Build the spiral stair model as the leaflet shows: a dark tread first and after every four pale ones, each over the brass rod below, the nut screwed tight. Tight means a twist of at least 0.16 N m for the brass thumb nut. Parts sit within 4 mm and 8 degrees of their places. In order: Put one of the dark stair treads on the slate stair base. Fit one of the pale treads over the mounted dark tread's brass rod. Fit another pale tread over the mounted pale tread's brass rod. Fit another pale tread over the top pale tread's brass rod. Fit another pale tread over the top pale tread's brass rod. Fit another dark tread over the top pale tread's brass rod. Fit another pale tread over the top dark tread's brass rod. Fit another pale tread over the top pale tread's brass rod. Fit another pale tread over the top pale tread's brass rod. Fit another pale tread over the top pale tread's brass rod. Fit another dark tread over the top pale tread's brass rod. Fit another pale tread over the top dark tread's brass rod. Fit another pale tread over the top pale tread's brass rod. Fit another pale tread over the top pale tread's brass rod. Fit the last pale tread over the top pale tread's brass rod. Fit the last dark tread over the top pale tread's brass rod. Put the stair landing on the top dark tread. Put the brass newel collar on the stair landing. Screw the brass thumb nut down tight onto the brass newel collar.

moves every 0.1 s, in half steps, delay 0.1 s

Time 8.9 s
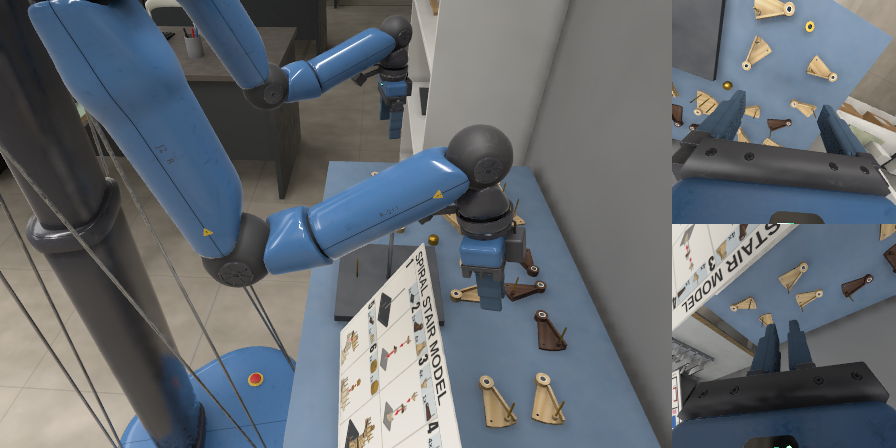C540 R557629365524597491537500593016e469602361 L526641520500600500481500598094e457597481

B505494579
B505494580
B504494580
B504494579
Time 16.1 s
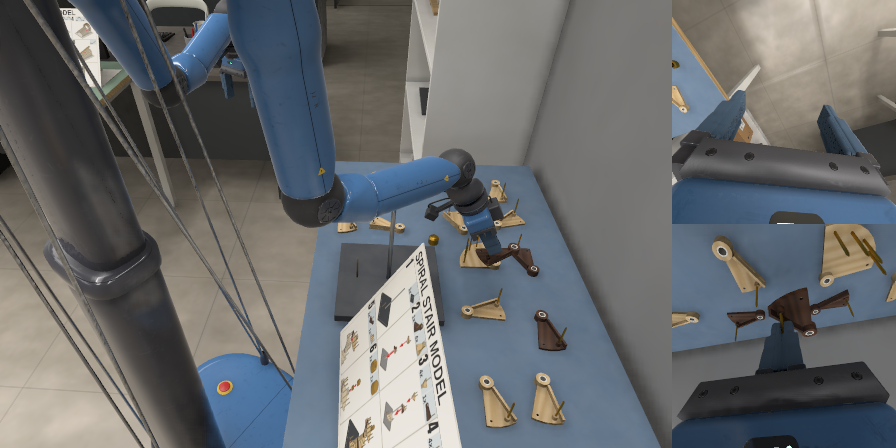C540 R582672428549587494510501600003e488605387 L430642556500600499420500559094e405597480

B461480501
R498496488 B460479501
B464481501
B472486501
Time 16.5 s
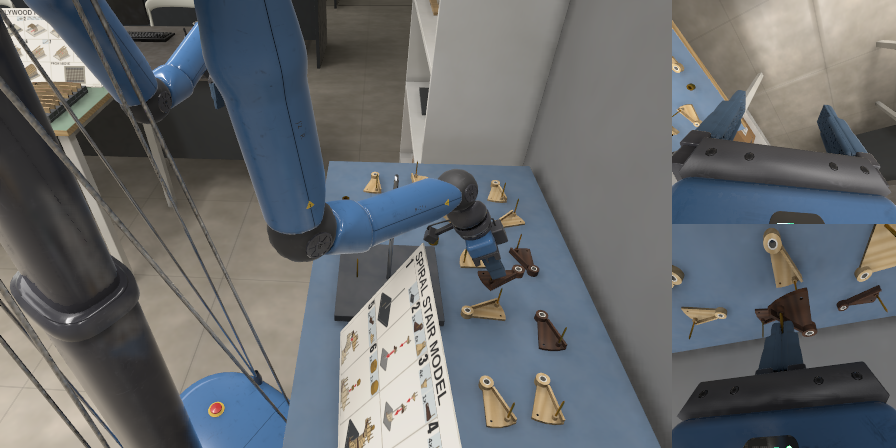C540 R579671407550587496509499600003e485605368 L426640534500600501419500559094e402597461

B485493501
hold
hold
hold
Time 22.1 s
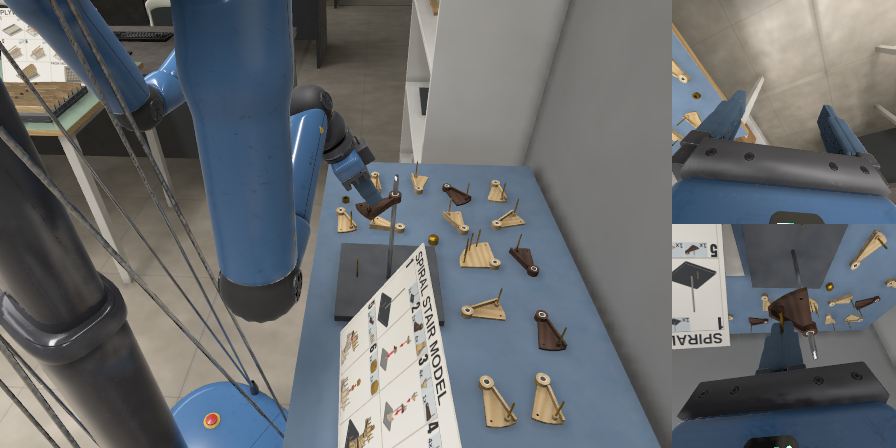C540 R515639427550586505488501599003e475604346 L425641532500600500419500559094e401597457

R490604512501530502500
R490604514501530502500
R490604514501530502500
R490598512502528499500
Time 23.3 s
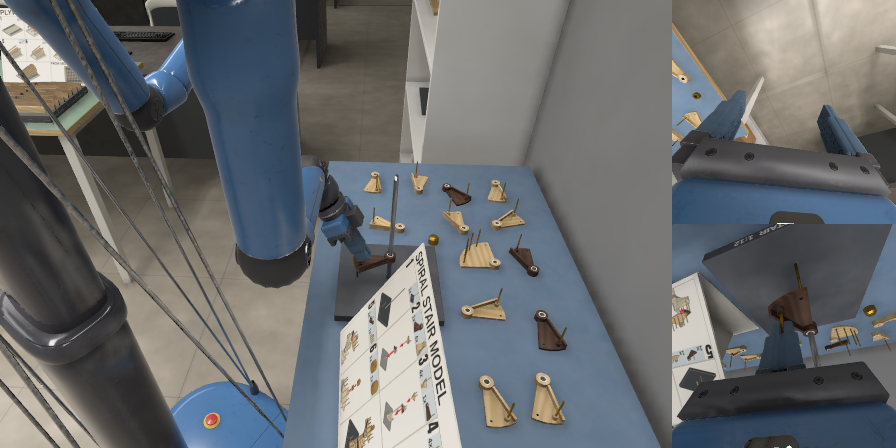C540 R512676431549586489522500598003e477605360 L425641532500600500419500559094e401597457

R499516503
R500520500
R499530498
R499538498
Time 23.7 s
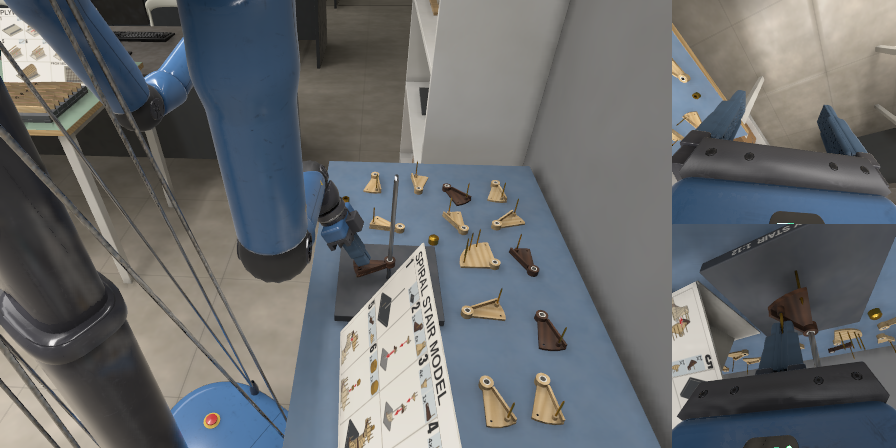C540 R512682431549586488524500597003e477605363 L425641532500600500419500559094e401597457

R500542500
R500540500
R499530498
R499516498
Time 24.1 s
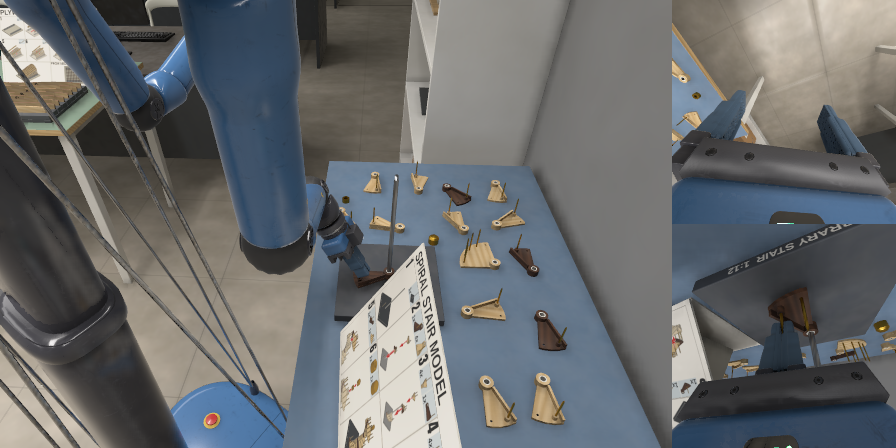C540 R512690431549586488524500597003e477605366 L425641532500600500419500559094e401597457

R499506498
hold
hold
R500502500498500501513
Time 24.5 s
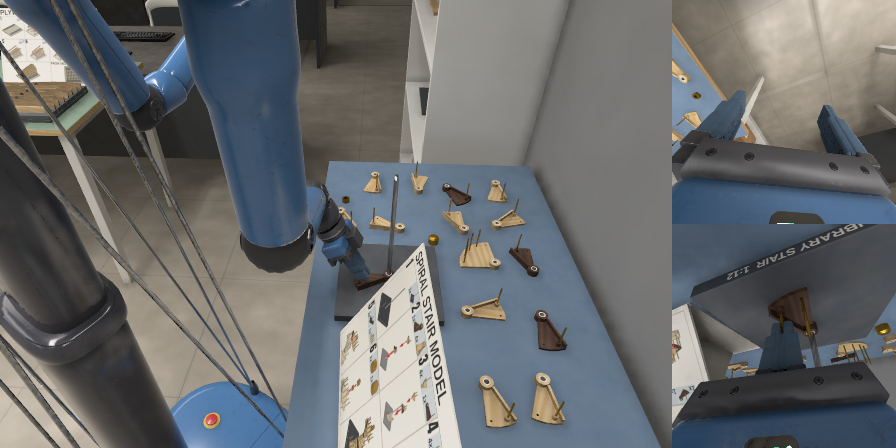C540 R512691431549586488524500597003e477605367 L425641532500600500419500559094e401597457

hold
R499502498500500500500
hold
hold
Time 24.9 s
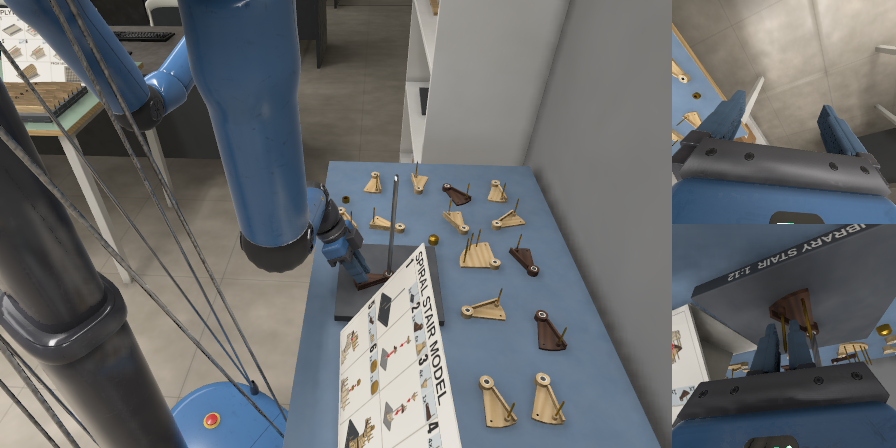C540 R512691431549586488524500597016e477605367 L425641532500600500419500559094e401598457

R501498502
R500488500
R500468500
R500448500
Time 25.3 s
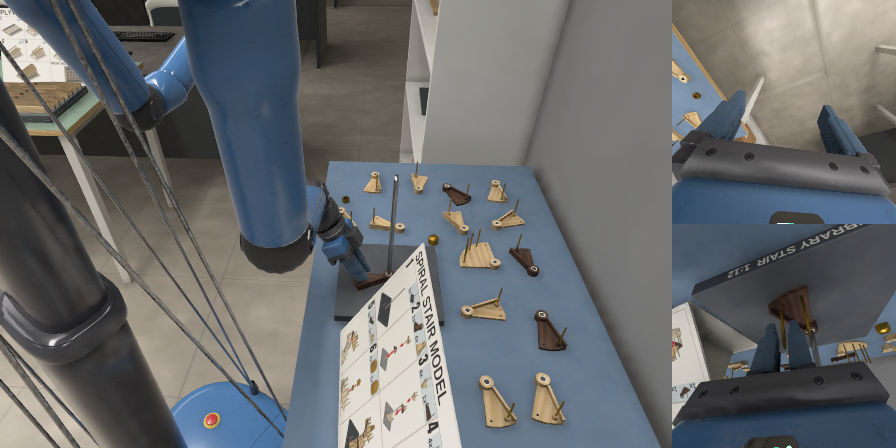C540 R512688431549586488523500597016e477605365 L425641532500600500419500559094e401597457

R500432500
R507416495
R515400490
R528392483
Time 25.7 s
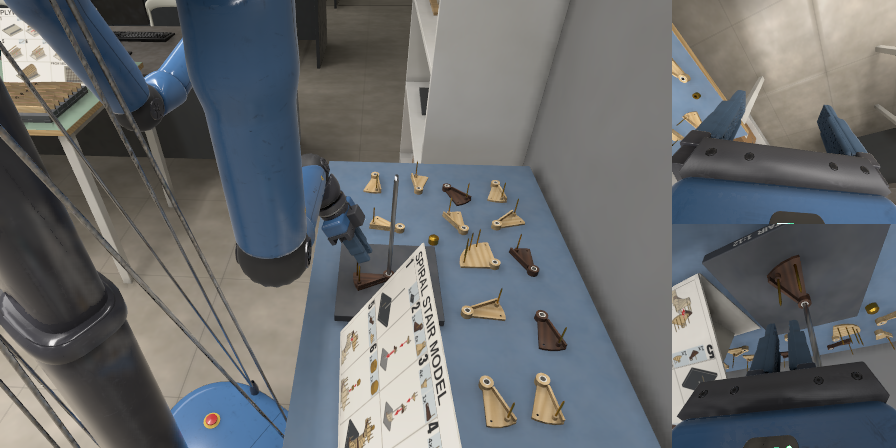C540 R514670430548587488523500597016e476605359 L425641532500600500419500559094e401597457

R544396475
R556402466
R562408462
R567414458
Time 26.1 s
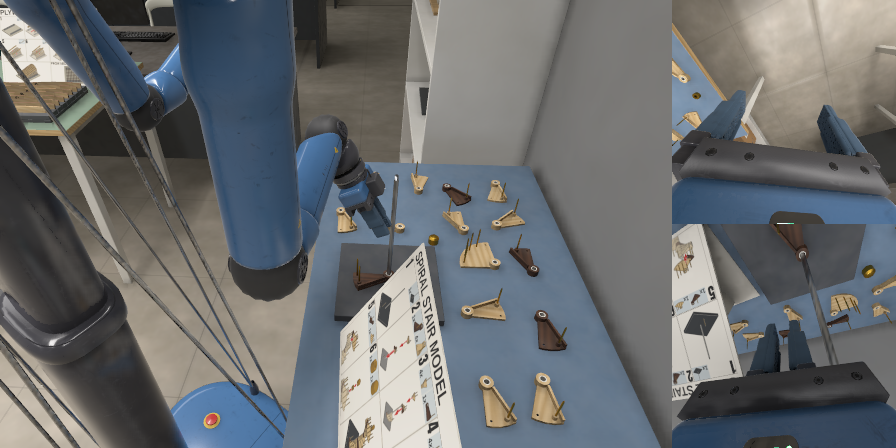C540 R527645422548587489523500597016e475605354 L425641532500600500419500559094e401597457

R572418452
R577424448
R578428447
R581432444
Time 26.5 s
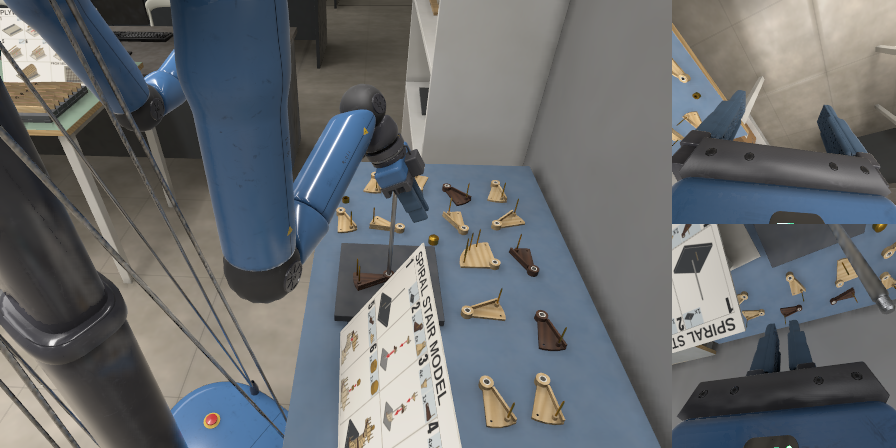C540 R541631412548587489523500597016e474605354 L425641532500600500419500559094e401597457

R582438439
R583444437
R584450434
R585456430498502501500
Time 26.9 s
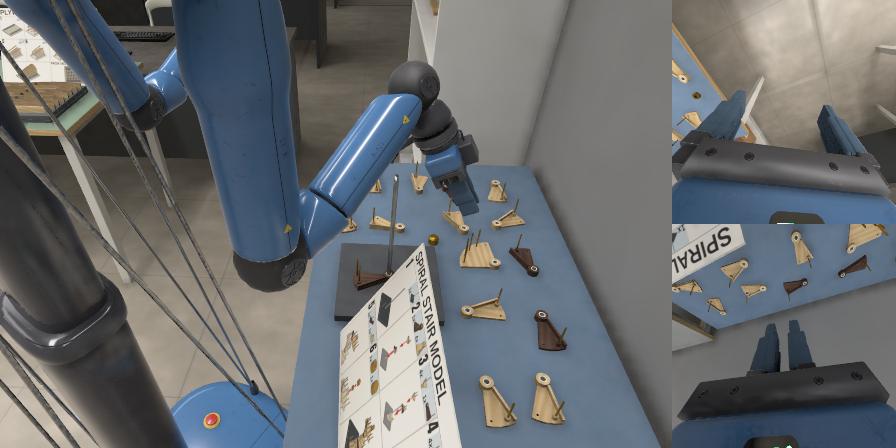C540 R559618399548587488523500597016e477605360 L425641532500600500419500559094e401597457

R585462425499504503500
R579472421504514505500
R574486419508526510500
R566500420515536507500
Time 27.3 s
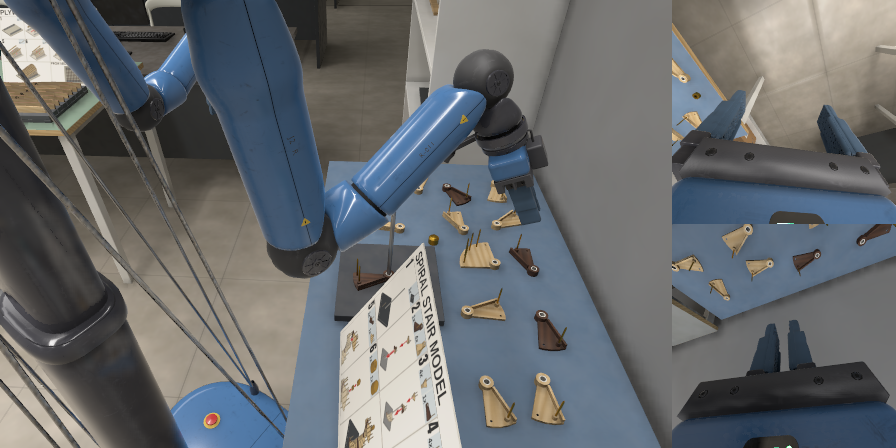C540 R577613382542590487533498594016e490604365 L425641532500600500419500559094e401597457

R557512425523544500500
R543526433529546498500
R528540438535546497500
R515552448539546502500
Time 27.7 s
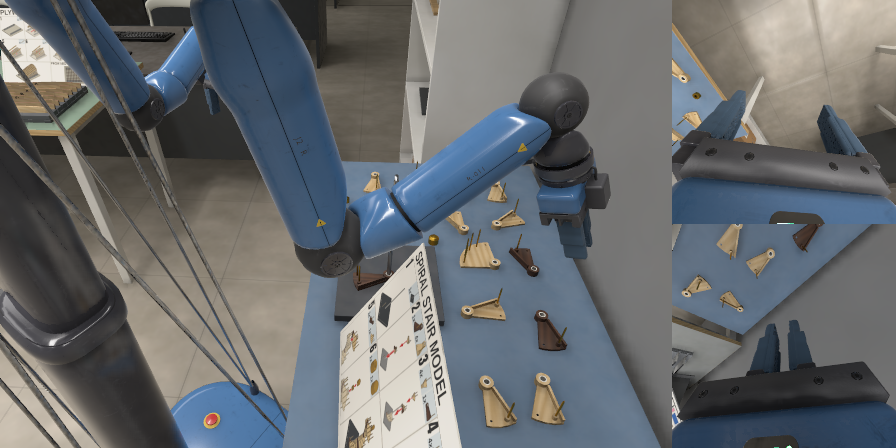C540 R587618367538592494563479575016e495603361 L425641532500600500419500559094e401597457

R502560459540540515500
R492564469540536528500
R486566475539534537500
R482566479536532540500
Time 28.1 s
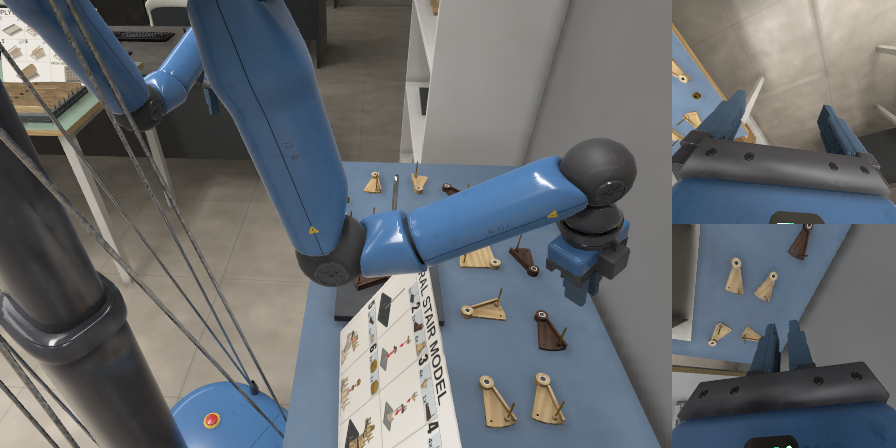C540 R585635359517597517588477541016e498602357 L425641532500600500419500559094e401597457

R477568483534530540500
R474574486531530537500
R472580487529532532500
R471588492528532524500
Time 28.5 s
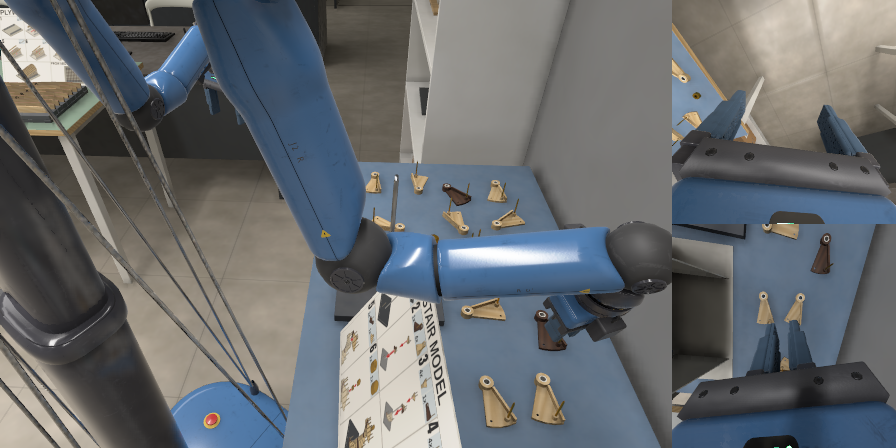C540 R580650356499593536598494518016e503601353 L425641532500600500419500559094e401597457

R474596493527530515500
R476602494518522508500
R478608493507510502500
R483598496502504499500
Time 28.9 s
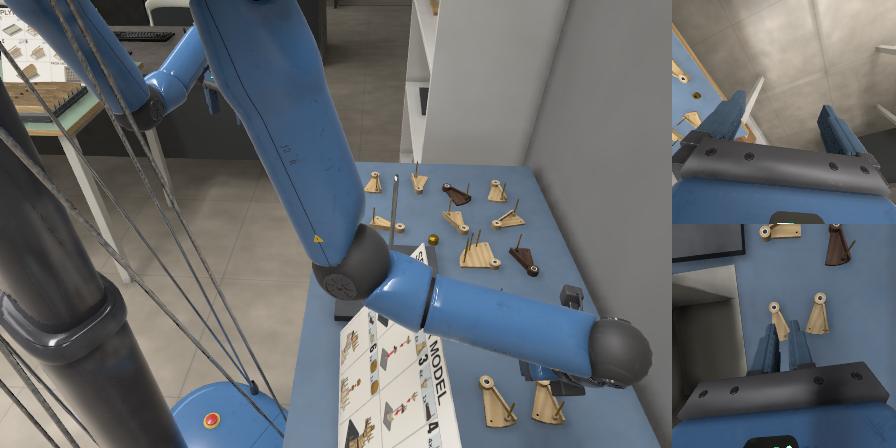C540 R575673355499587550600500502016e502601350 L425641532500600500419500559094e401597457

R492572496
R497542499
R497518499
hold
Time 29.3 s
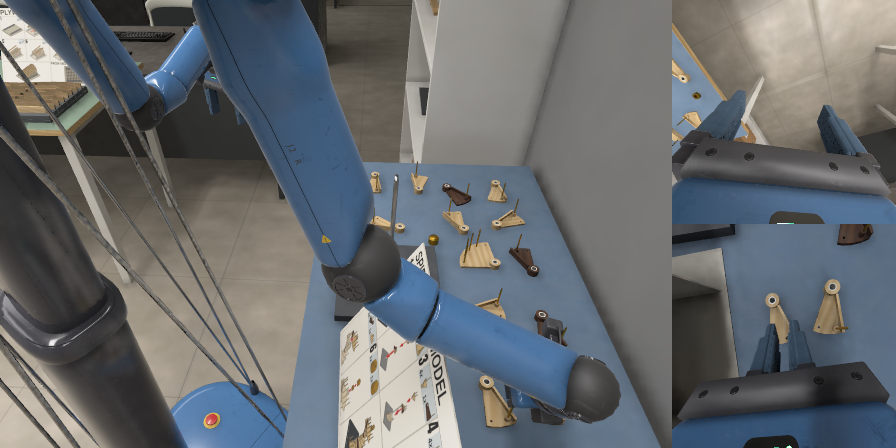C540 R573684354499587550600500501016e505600349 L425641532500600500419500559094e401597457

hold
hold
R501514502
R501530502
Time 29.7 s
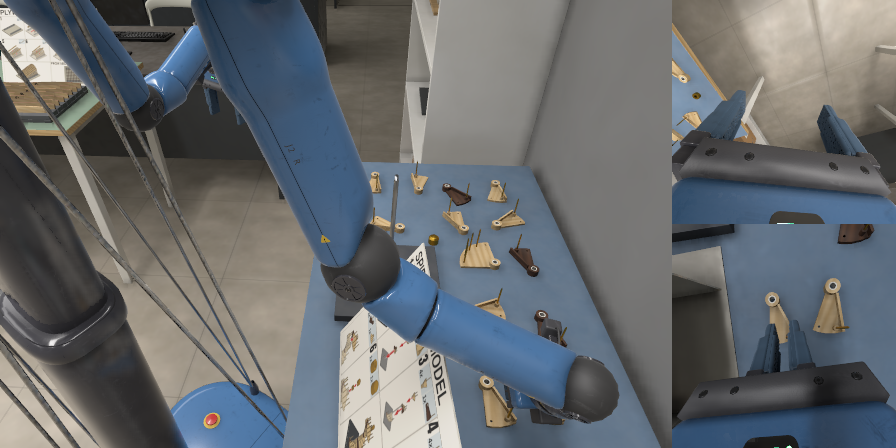C540 R573685354499587550600500501016e505600349 L425641532500600500419500559094e401597457

R501544502
R500550500
R500540500
R500524500
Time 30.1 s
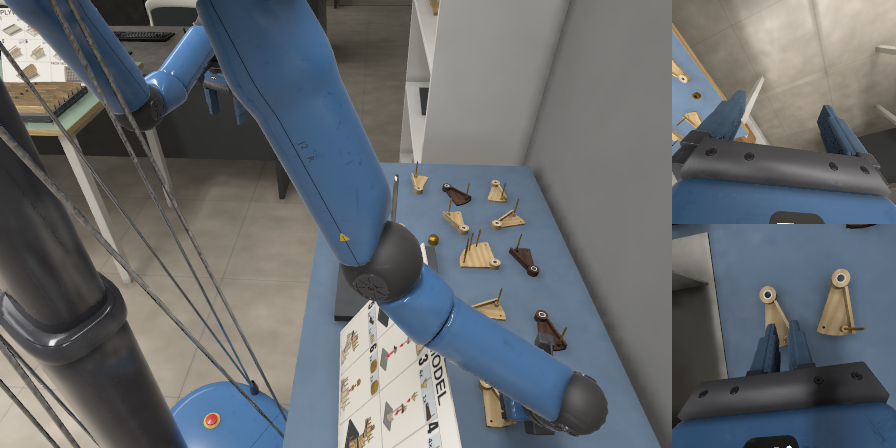C540 R573695355499587550600500501016e513597347 L425641532500600500419500559094e401597457

hold
hold
R499500498
hold
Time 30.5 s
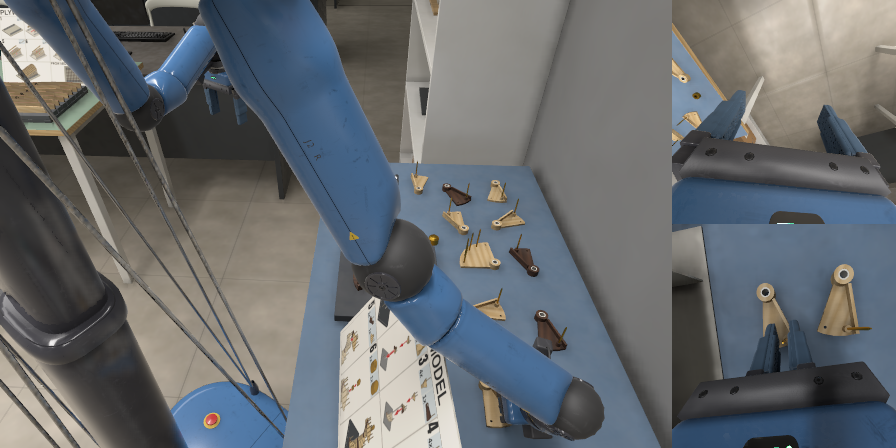C540 R573696355499587550600500501016e514596346 L425641532500600500419500559094e401597457

R500500500
R500500500500500500484
hold
hold
hold
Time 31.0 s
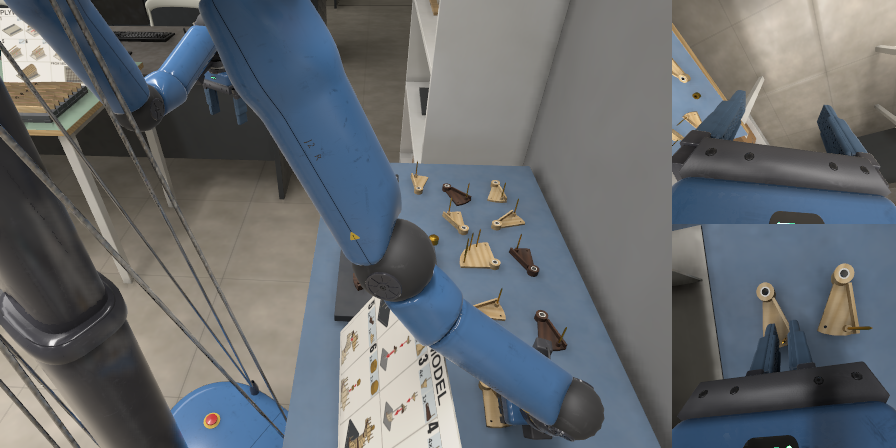C540 R573696355499587550600500501003e514596346 L425641532500600500419500559094e401597457

hold
hold
R500496500
R500474500
R498452501500494500500
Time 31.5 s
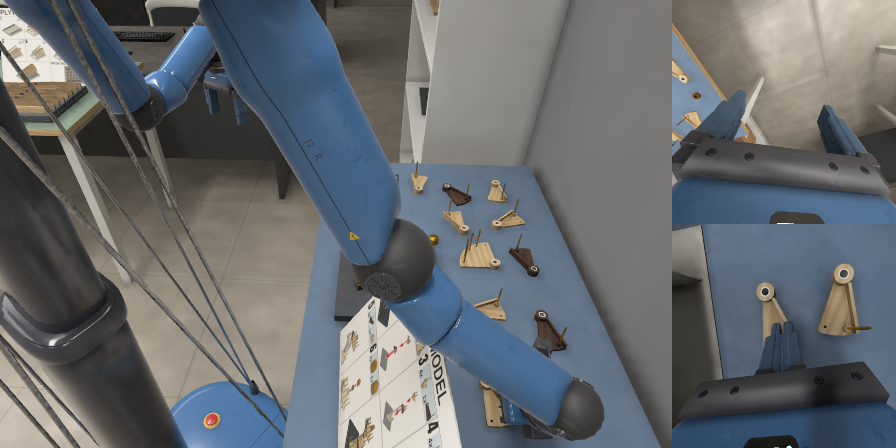C540 R573695355499587550600500501003e511597347 L425641532500600500419500559094e401597457

R496446506502468499500
R495448510501442497500
R499454515499430496500
R501462519498428494500
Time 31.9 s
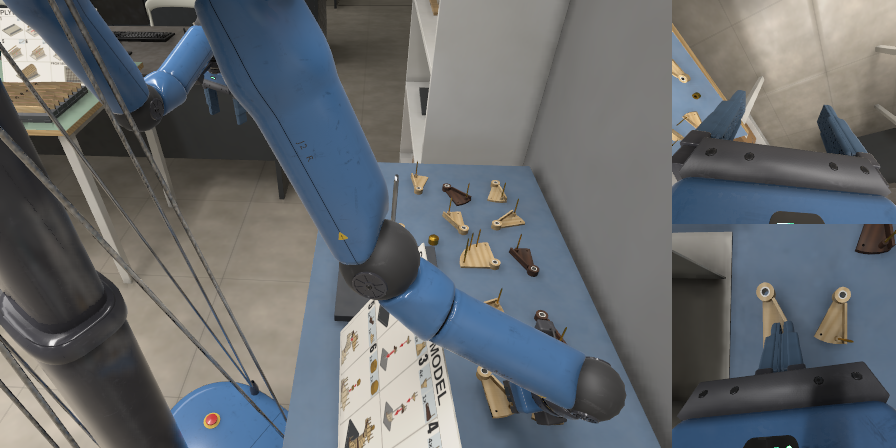C540 R573684356487587547595498531003e513597349 L425641532500600500419500559094e401597457

R501468521496428491500
R500470522496430489500
R498472522496430489500
R500472522493430488500
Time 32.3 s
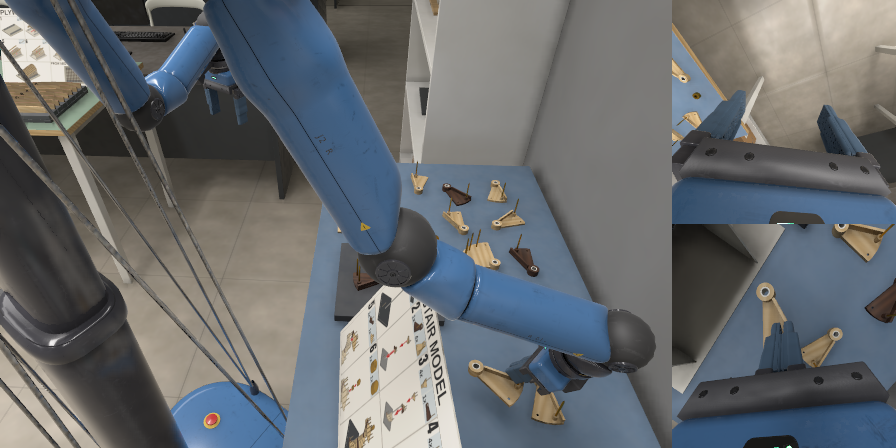C540 R573676361470591529559493581003e516596354 L425641532500600500419500559094e401597457

R500474522490432485500
R500478523490432485500
R500478523490432485500
R500476523488432485500
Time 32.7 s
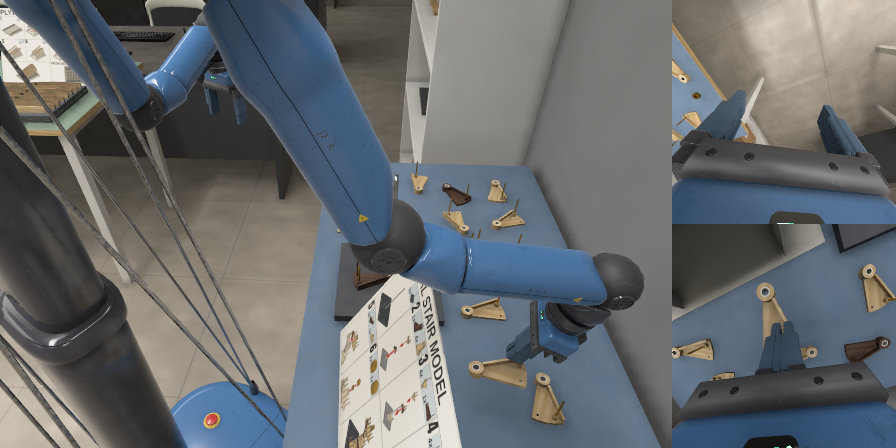C540 R573671366471595509515496599003e511598360 L425641532500600500419500559094e401597457

R500476523485432484500
R498476524484432485500
R498476524482432487500
R498476524482432487500
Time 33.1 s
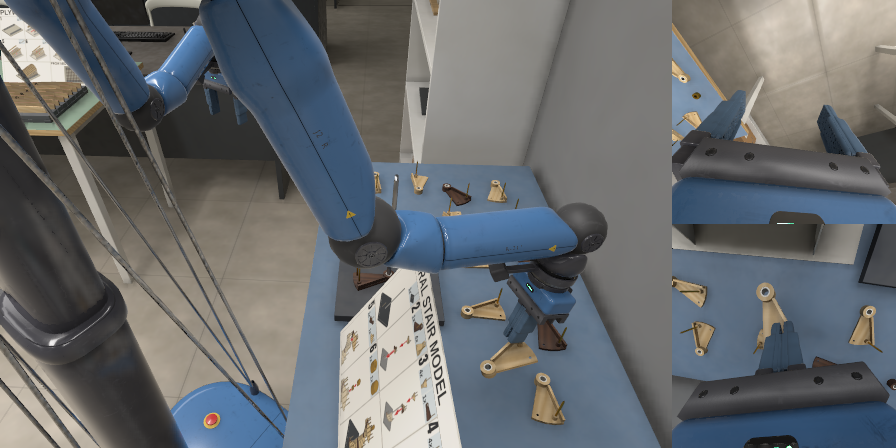C540 R573666371484598485463509593003e503601365 L425641532500600500419500559094e401597457

R496476525481432488500
R495474527479434491500
R493472528478434493500
R492472529479432495500
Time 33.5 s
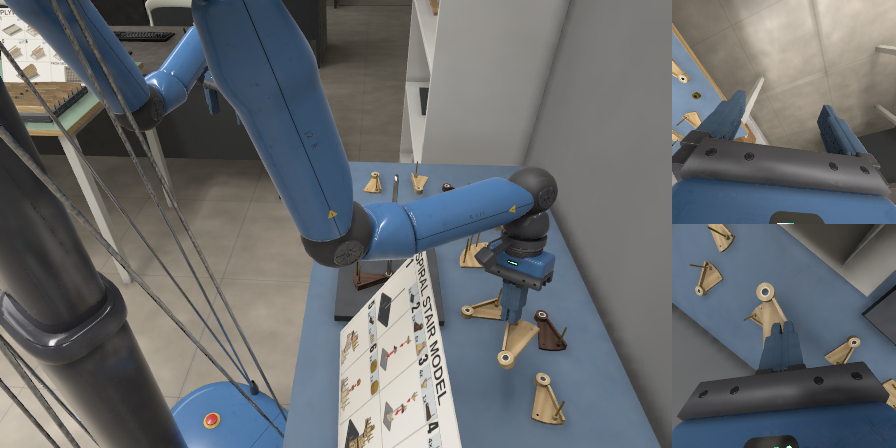C540 R572660377505594467424525560003e494603367 L425641532500600500419500559094e401597457

R490472529478432498500
R489472528477434500500
R487472528478434504500
R484472532479432506500
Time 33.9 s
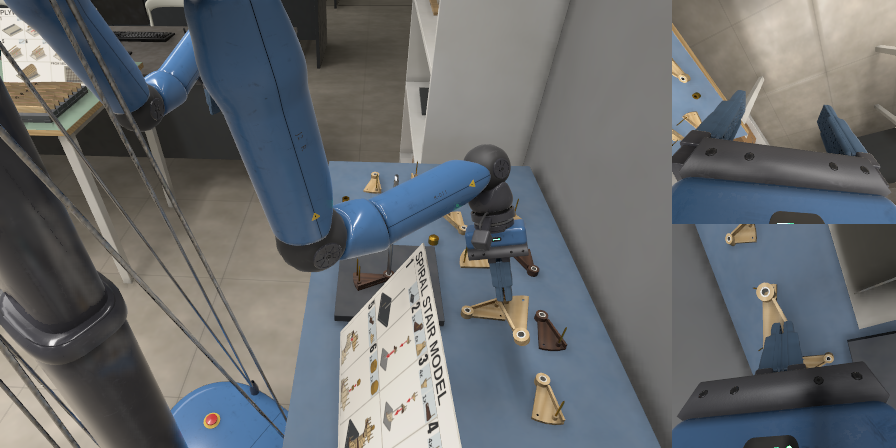C540 R570654384526587459406532508003e486604365 L425641532500600500419500559094e401597457

R482472532481432505500
R480472533481432505500
R478470532481432507500
R476470533482434509500
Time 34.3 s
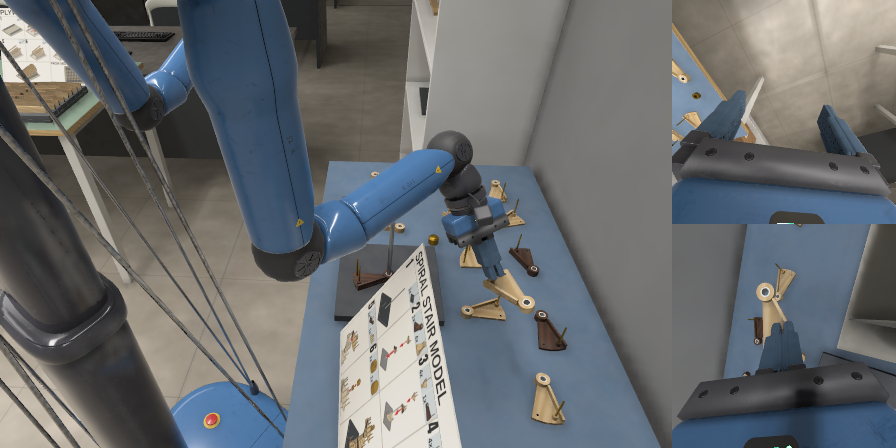C540 R566647391543583464414525455003e478605361 L425641532500600500419500559094e401597457

R472472534483434511500
R470472535485432512500
R467470536487432511500
R462468536488432509500
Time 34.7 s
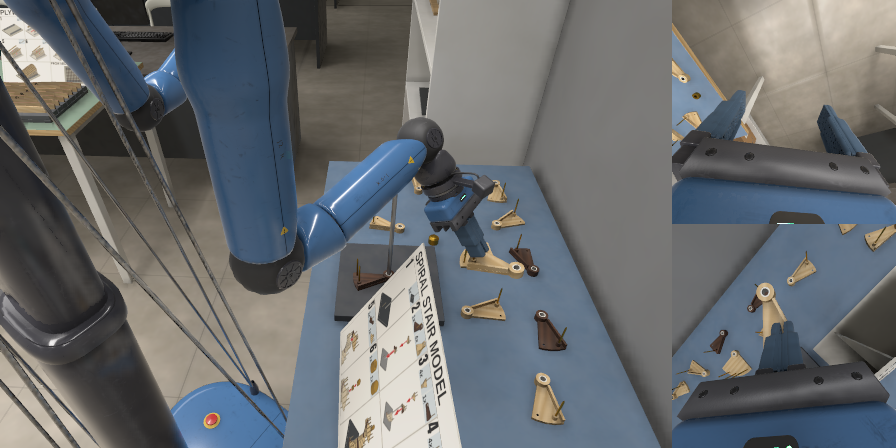C540 R559640399552583479448511416003e472605355 L425641532500600500419500559094e401597457

R458466535490432508500
R456466536493432509500
R452466537494432507500
R446464537493434505500
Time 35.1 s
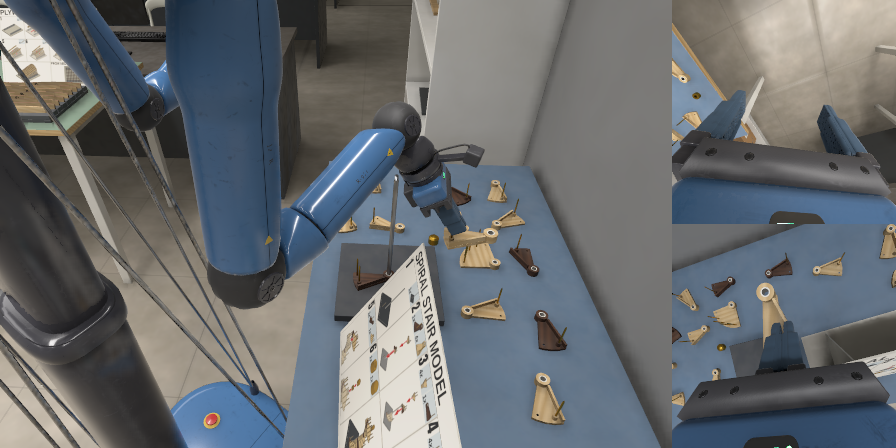C540 R550633407552585500497502400003e467604348 L425641532500600500419500559094e401597457

R439460536495436504500
R432456536500440504500
R417448535501462502500
R410444534
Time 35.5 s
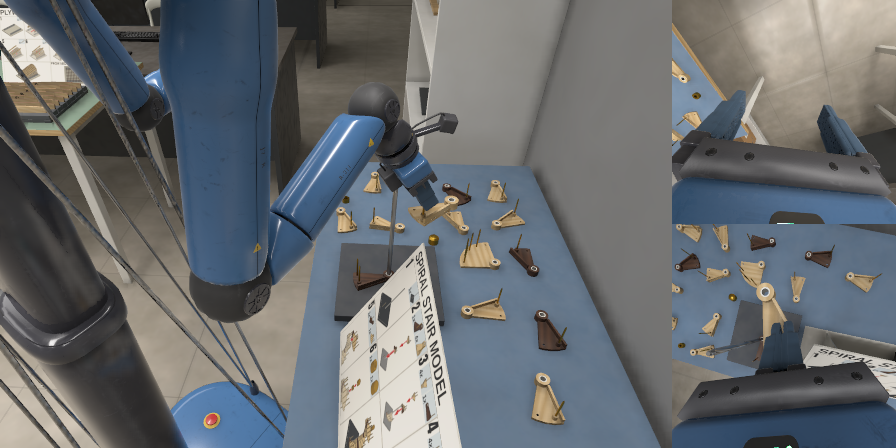C540 R535623415545587521542500409003e465603342 L425641532500600500419500559094e401597457

R422456525
R444470517
R471486509
R493496503
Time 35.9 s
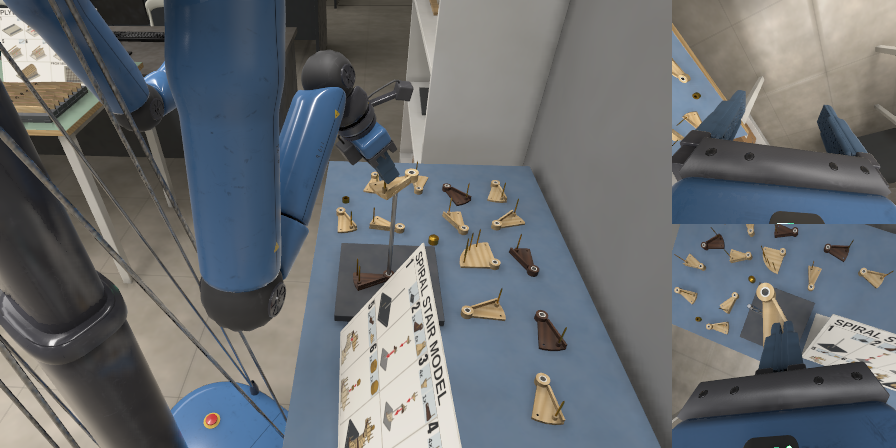C540 R520614420545586522544500410003e470603342 L425641532500600500419500559094e401597457

hold
hold
R492500512
R486502525
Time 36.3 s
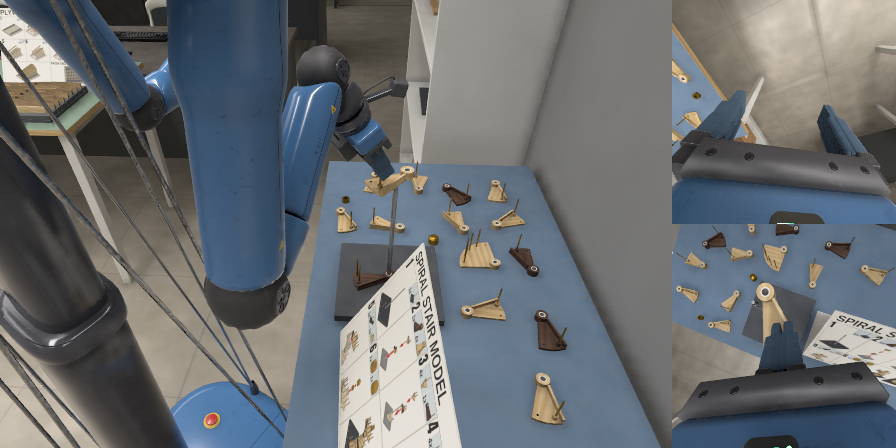C540 R519614421545587522544500410003e471603343 L425641532500600500419500559094e401597457

R485504527498502501500
R488506524
R491508516
R494510507
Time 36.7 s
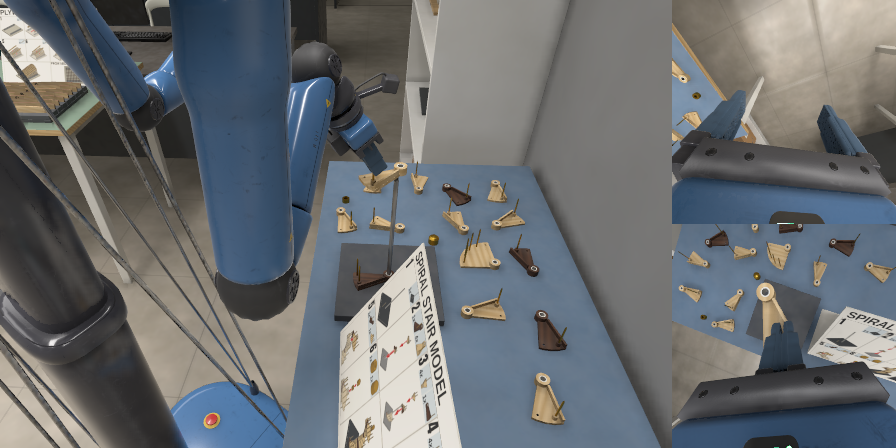C540 R516616426545587520543499410003e473604347 L425641532500600500419500559094e401597457

R496510501
R500512500
R500514500
R500514500
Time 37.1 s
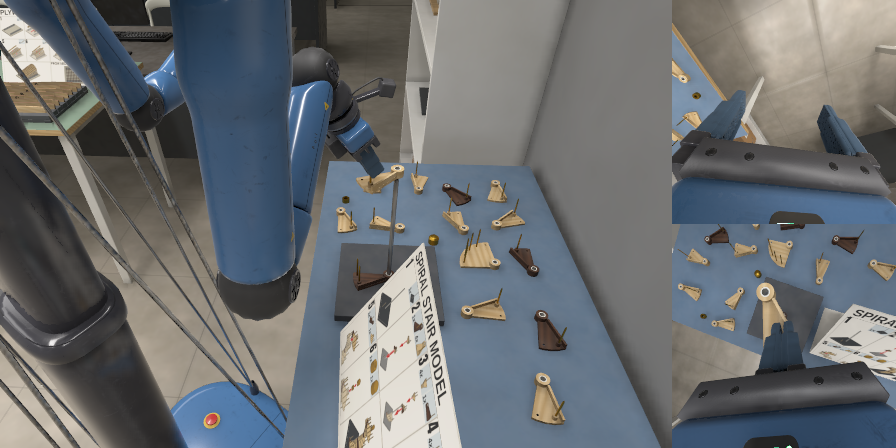C540 R516618427545587521543499410003e473604345 L425641532500600500419500559094e401597457

R500508500
hold
hold
R499518498
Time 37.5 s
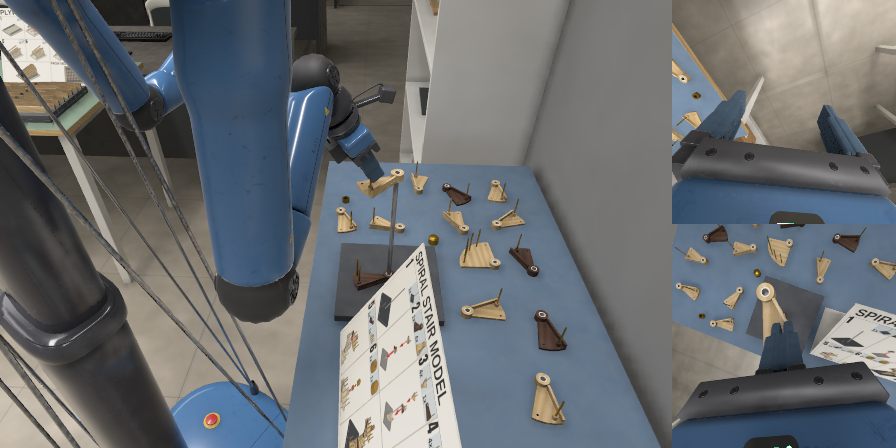C540 R516620427545587521543499410003e473604345 L425641532500600500419500559094e401597457

R499542498
R501574502
R500602500
R500616500502500499500
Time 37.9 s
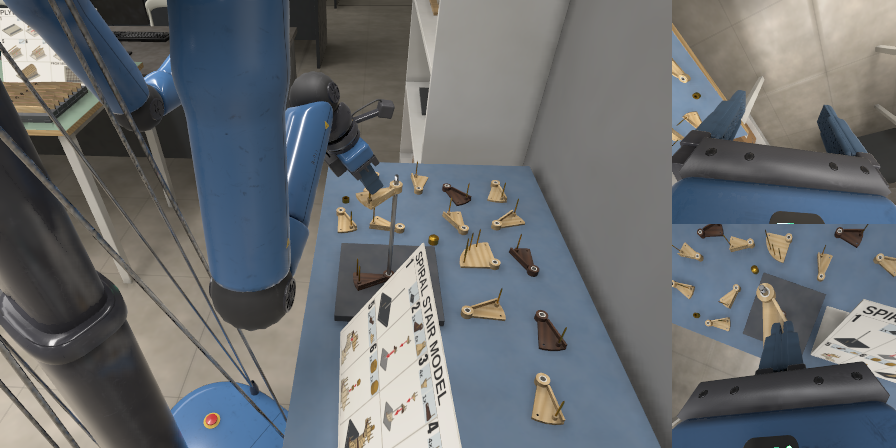C540 R516632427545587520543499410003e472603339 L425641532500600500419500559094e401597457

R500620500
R500620500
R499616498
R499592498
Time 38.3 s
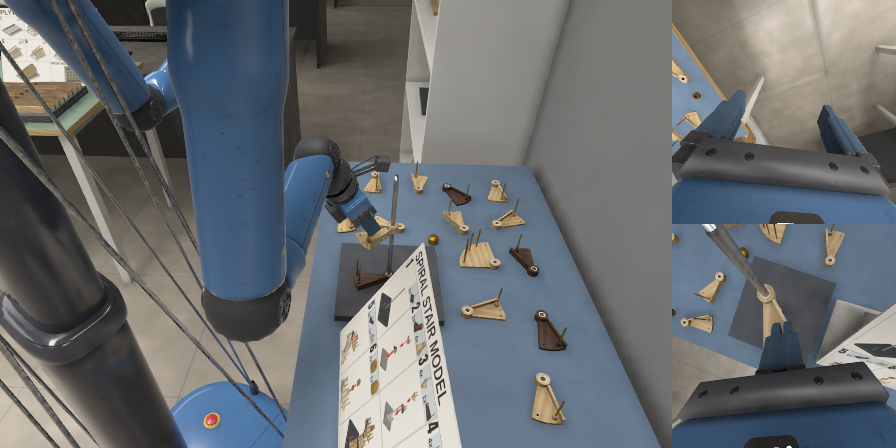C540 R516663427545587521543499409003e471602337 L425641532500600500419500559094e401597457

R500564500
R500532500
R499508498
hold
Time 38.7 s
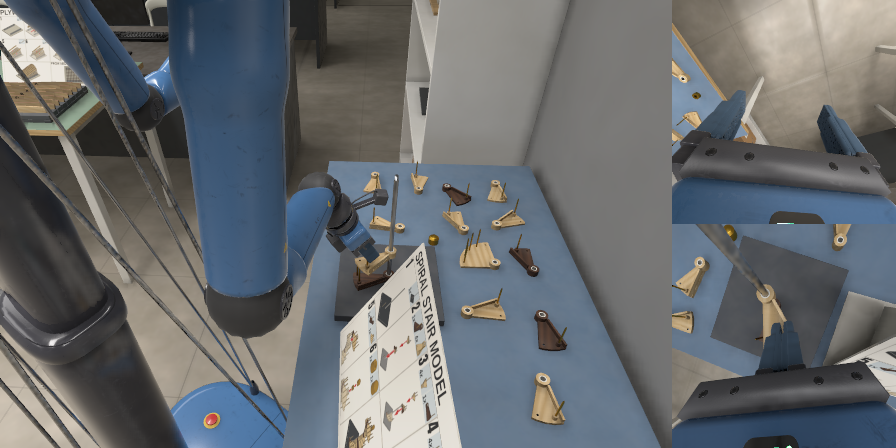C540 R516671427545587521543500410003e472602338 L425641532500600500419500559094e401597457

hold
R498506501499502498500
R498512501501502497500
R500516500501502497500
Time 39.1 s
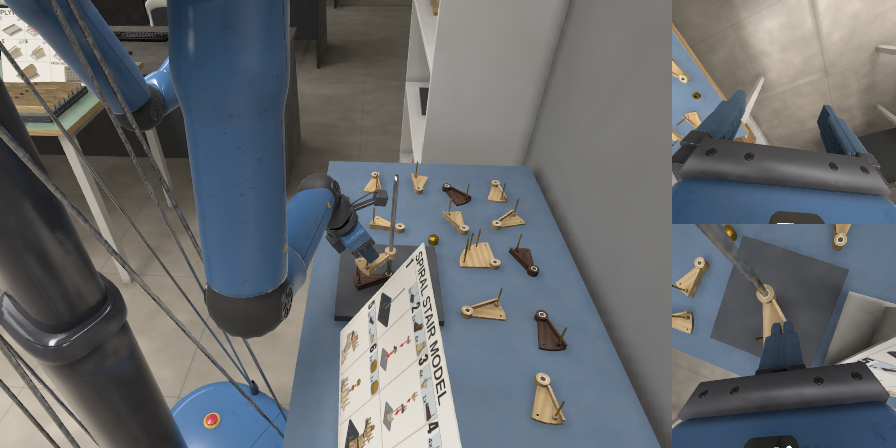C540 R516672427546586521542499409003e472603339 L425641532500600500419500559094e401597457

R500520500
R500528500
R500538500
R500542500
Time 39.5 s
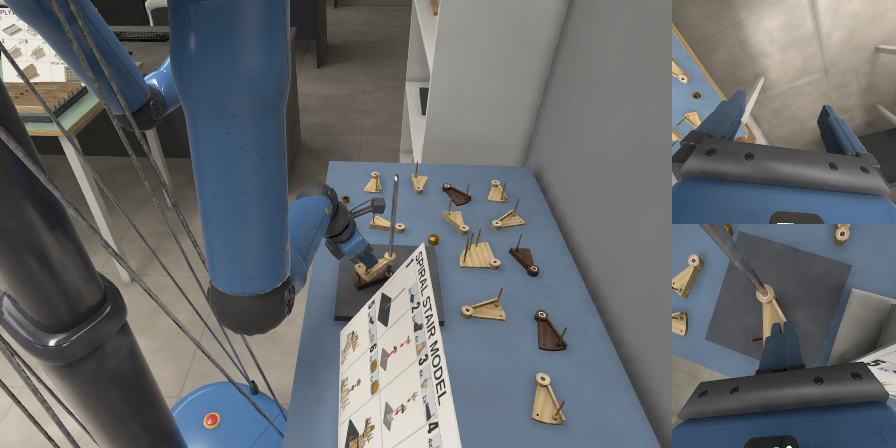C540 R516678427547586521541499409003e473603341 L425641532500600500419500559094e401597457

R500540500
R500528500
R500516500
R500508500
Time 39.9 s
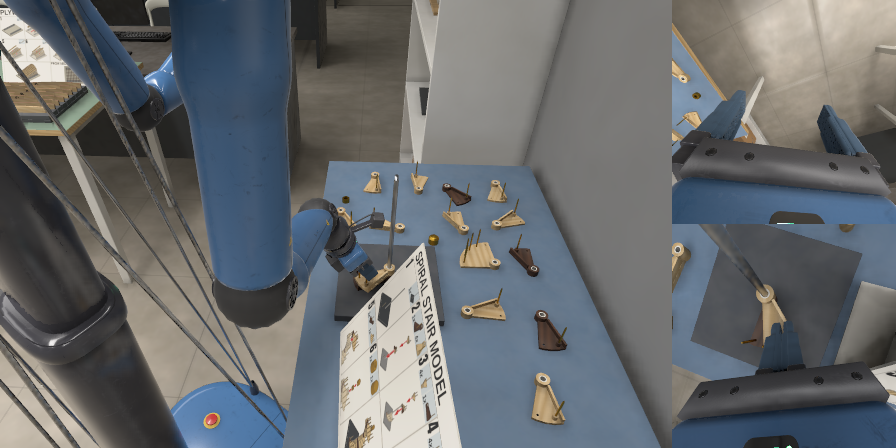C540 R516686427547586521541499409003e473603343 L425641532500600500419500559094e401597457

hold
hold
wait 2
R500502500500500500513
hold
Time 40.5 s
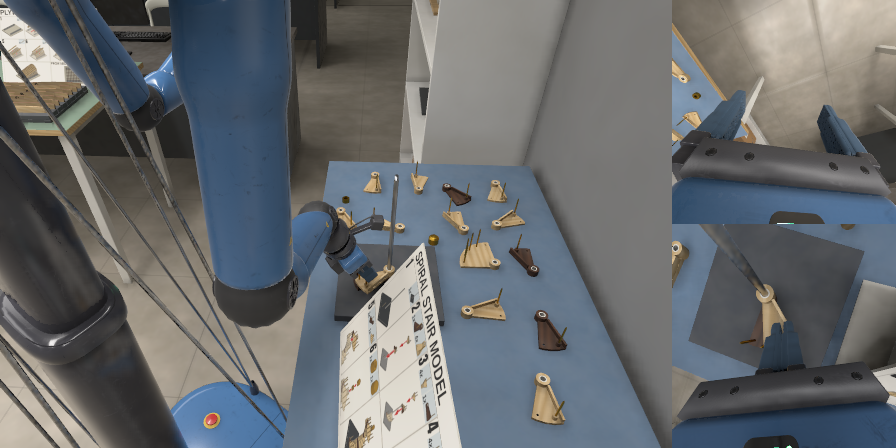C540 R516686427547585521541500409003e473603343 L425641532500600500419500559094e401597457

hold
hold
hold
R500498500
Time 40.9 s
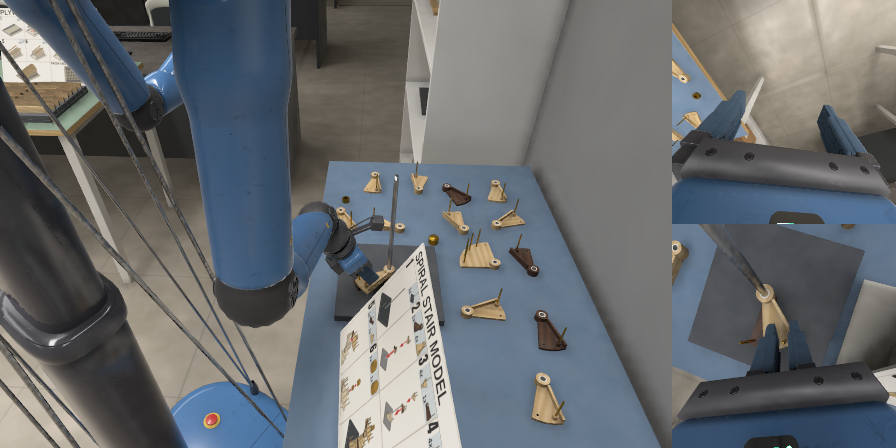C540 R516687427547586521541500409016e473604343 L425641532500600500419500559094e401598457

R500486500
R499466498
R501444497
R503426501
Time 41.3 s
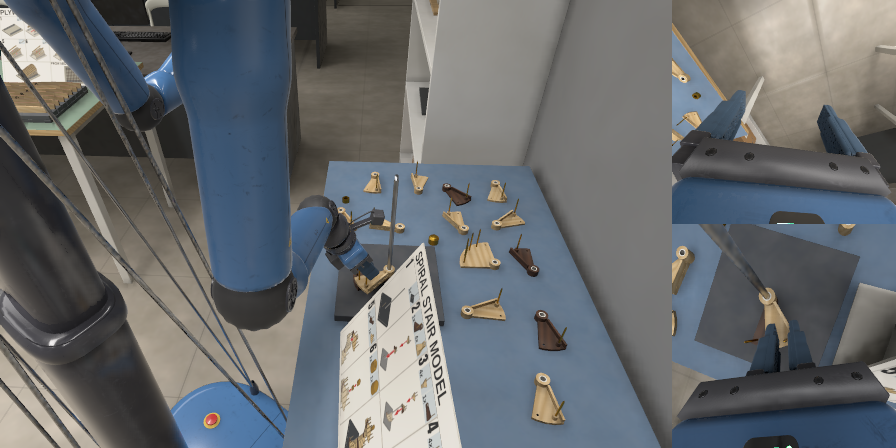C540 R516679427547586521541500409016e472603340 L425641532500600500419500559094e401597457

R521416499
R550410492
R570418482499508503500
R577436471496524508500
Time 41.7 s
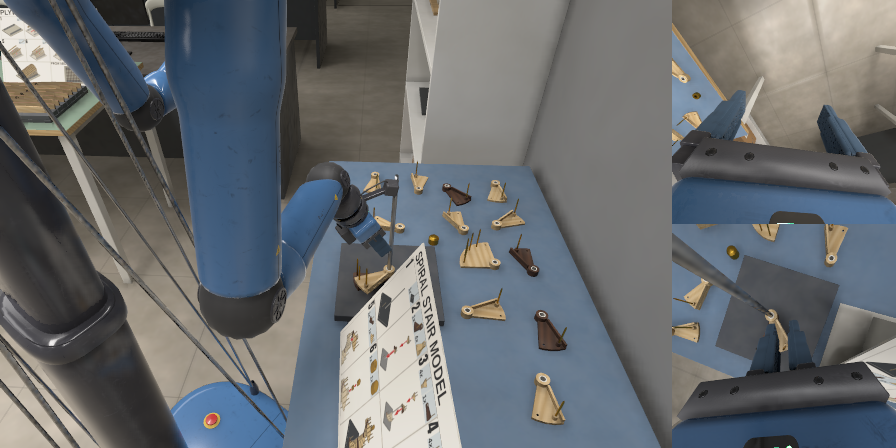C540 R527659424546587519537500407016e468602339 L425641532500600500419500559094e401597457

R570456465495542515500
R561472462496556518500
R552482461500564522500
R545488462502566523500
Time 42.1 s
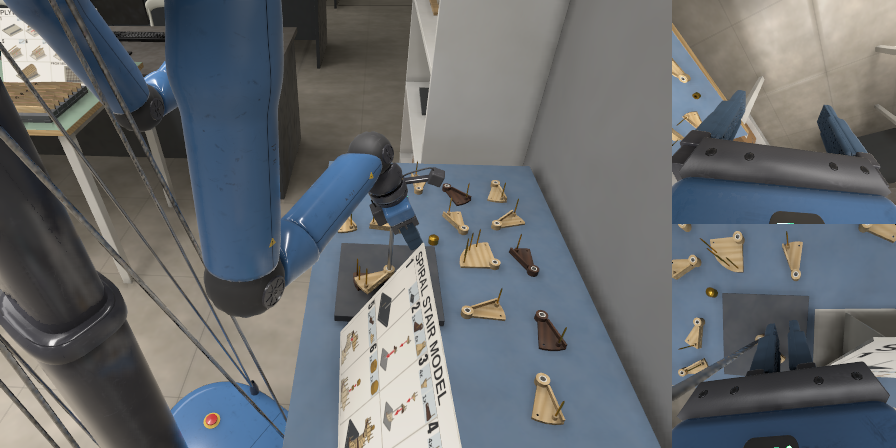C540 R539653416538592502501502400016e470604350 L425641532500600500419500559094e401597457

R544492462507566523500
R542496463510566522500
R539498462514566520500
R537500463516564520500
